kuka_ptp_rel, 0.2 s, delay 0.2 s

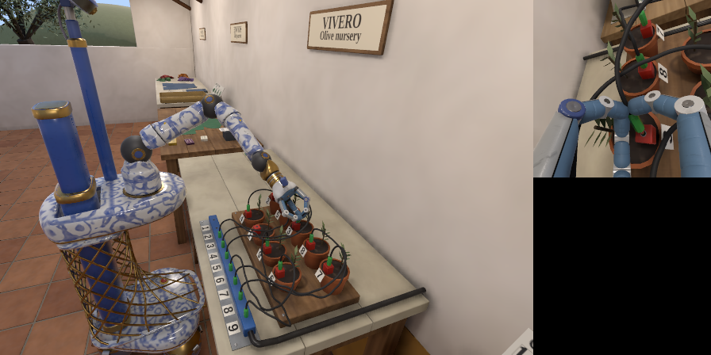R joints -3 61 -59 98 -34 -4 -118, 511 -502 157, 23 -83 -51, -60 29 -75, 1, tips 0 0 132, 12 9 132, -9 5 131. Torso joints 524. Base. Camera 43 -1114 680, 42 79 -45, 89 -45 3

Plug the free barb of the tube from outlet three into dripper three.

PTP_REL {A1 -0.74, A2 0.15, A3 -0.30, A4 0.76, A5 -0.10, A6 -0.46, A7 -0.09}
GRIP(2.2)
SET_thumb({thumb_x 0.0, thumb_y 5.1, thumb_z -4.1})
SET_index({index_x -5.2, index_y -3.2, index_z -5.1})
SET_middle({middle_x 4.2, middle_y -3.3, middle_z -5.1})
